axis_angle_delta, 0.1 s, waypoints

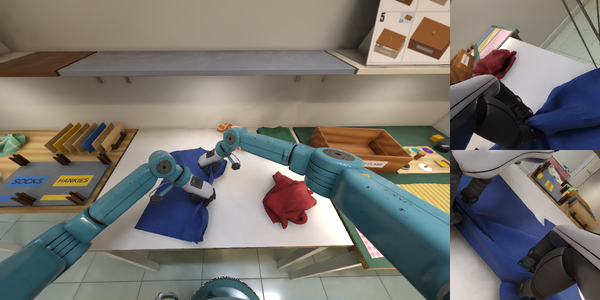R 536 57 807, 0 -1 -100, 5 100 -1, 0, tips 3 32 124, 21 45 124, 1 50 126. L 405 69 813, 0 0 -100, 12 99 0, 2, tips 14 -34 125, 22 -50 125, 4 -52 126. Base. Head -1 46. Camera 161 -2 1340, 69 -1 -72, -2 -100 0

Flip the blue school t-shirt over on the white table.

right position: -1.2 0.8 0.4; rotation: 0.73 0.43 0.53 0.8; gripper: 0.0; thumb: 1.6 3.9 -1.6; index: -0.2 -1.6 -0.9; middle: 0.3 -1.1 -0.7
left position: -1.0 0.2 0.1; rotation: 0.35 0.92 -0.16 0.4; gripper: 0.0; thumb: 0.5 -3.5 -1.6; index: -0.3 2.0 -1.0; middle: 0.1 1.2 -0.6
base: 0.0 0.1 0.0
